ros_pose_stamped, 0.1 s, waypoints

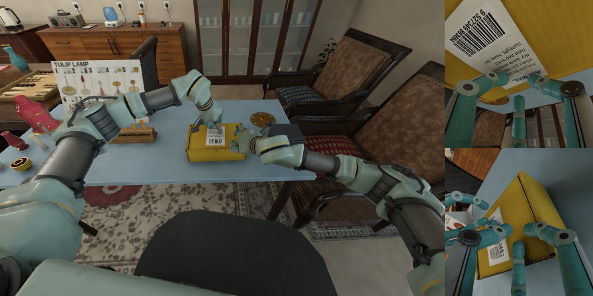R 559 20 96, 71 45 -54, -45 -30 -84, 20, tips 0 -19 146, 16 7 146, -16 9 146. L 624 117 100, 39 -17 -90, -5 98 -21, 31, tips 0 23 146, 22 -11 147, -20 -11 147. Base. Head 9 47. Camera 82 2 544, 68 11 -73, 16 -99 -1
right_pose: {position: {x: 0.5585, y: 0.0203, z: 0.0959}, orientation: {x: -0.772, y: 0.418, z: -0.232, w: 0.418}}
right_gripper: {position: 0.0203}
right_thumb: {thumb_x: 0.0000, thumb_y: -0.0186, thumb_z: 0.1463}
right_index: {index_x: 0.0160, index_y: 0.0069, index_z: 0.1461}
right_middle: {middle_x: -0.0162, middle_y: 0.0087, middle_z: 0.1463}
left_pose: {position: {x: 0.6237, y: 0.1168, z: 0.0999}, orientation: {x: -0.046, y: 0.975, z: -0.097, w: 0.195}}
left_gripper: {position: 0.0313}
left_thumb: {thumb_x: 0.0000, thumb_y: 0.0226, thumb_z: 0.1462}
left_index: {index_x: 0.0222, index_y: -0.0113, index_z: 0.1469}
left_middle: {middle_x: -0.0204, middle_y: -0.0114, middle_z: 0.1467}
base: {forward: 0.0000, left: 0.0000, turn_left: 0.000}
head: {pan: 0.159, tilt: 0.828}

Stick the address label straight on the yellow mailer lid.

right_pose: {position: {x: 0.5590, y: 0.0189, z: 0.0747}, orientation: {x: -0.774, y: 0.424, z: -0.226, w: 0.412}}
right_gripper: {position: 0.0485}
right_thumb: {thumb_x: 0.0000, thumb_y: -0.0187, thumb_z: 0.1463}
right_index: {index_x: 0.0229, index_y: 0.0367, index_z: 0.1492}
right_middle: {middle_x: -0.0193, middle_y: 0.0291, middle_z: 0.1491}
left_pose: {position: {x: 0.5743, y: 0.1088, z: 0.0899}, orientation: {x: -0.048, y: 0.977, z: -0.097, w: 0.185}}
left_gripper: {position: 0.0431}
left_thumb: {thumb_x: 0.0000, thumb_y: 0.0327, thumb_z: 0.1494}
left_index: {index_x: 0.0292, index_y: -0.0143, index_z: 0.1499}
left_middle: {middle_x: -0.0204, middle_y: -0.0113, middle_z: 0.1467}
head: {pan: 0.147, tilt: 0.824}
